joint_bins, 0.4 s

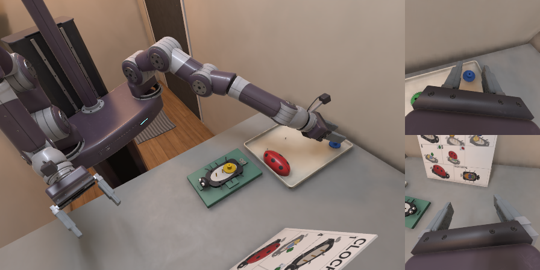R joints 27 -12 37 146 154 53 -2, 382 -262 174, 87 -4 -50, 0 -100 9, 94. L joints 9 64 41 7 118 -30 76, 749 400 72, 64 55 -54, 65 -76 0, 46. Torso joints 639. Base. Camera 790 -276 663, -51 51 -69, 79 61 -13

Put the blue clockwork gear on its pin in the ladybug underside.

128 128 128 128 128 128 128 255 129 145 107 137 120 132 137 80 128 128 128 128
